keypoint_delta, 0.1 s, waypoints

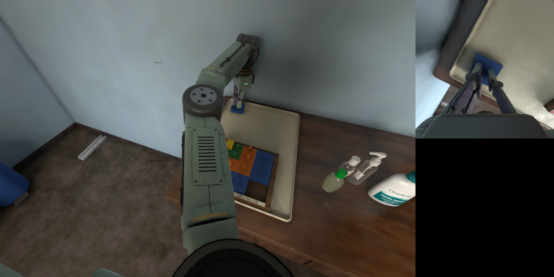R 139 476 671, 0 100 0, 21 0 -98, 11. Base. Camera 517, 0 73 69, 100 0 0

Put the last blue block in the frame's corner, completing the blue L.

R500496499501501494499501502 B500500500
